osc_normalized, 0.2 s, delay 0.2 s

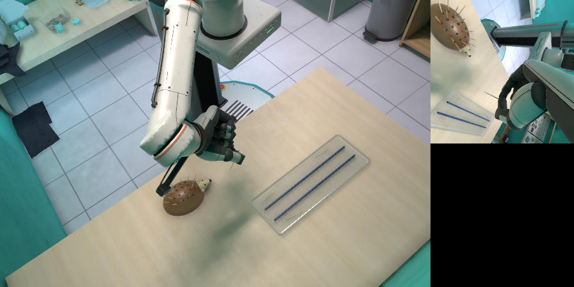R 487 -403 190, 52 51 -69, -85 36 -37, 0, tips 24 58 155, 27 73 156, 9 62 100, -14 58 89, -30 56 80. Base. Camera 821 -728 954, -44 34 -83, 73 68 -11

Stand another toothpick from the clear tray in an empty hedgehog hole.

[-0.075, -0.073, 0.016, 0.124, -0.050, -0.200, 1.00, 0.000, 0.000, 0.000, 0.000, 0.000, 0.000, 0.000, 0.000, 0.000, 0.000, 0.000, 0.000, 0.000, 0.000, 0.000, 0.000, 0.000, 0.000]
